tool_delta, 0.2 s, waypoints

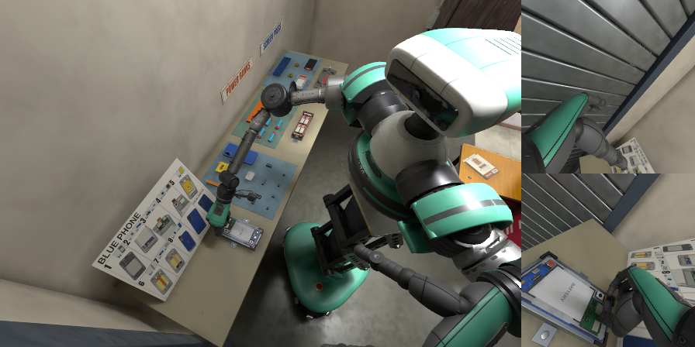R -168 966 375, -4 100 -7, -41 -9 -91, 3, tips 18 33 106, 19 58 108, 6 45 65, -10 42 57, -22 41 52. L 94 314 38, -81 40 42, 47 4 88, 96, tips 15 12 123, 21 -106 124, 4 -106 125, -13 -107 122, -28 -104 102. Base. Camera 1000, -2 83 55, 100 2 0

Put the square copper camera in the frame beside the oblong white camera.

R499504503502502500497t500502498i500496499m500500500r500500500l500500500 L500500500t500500500 B500500500
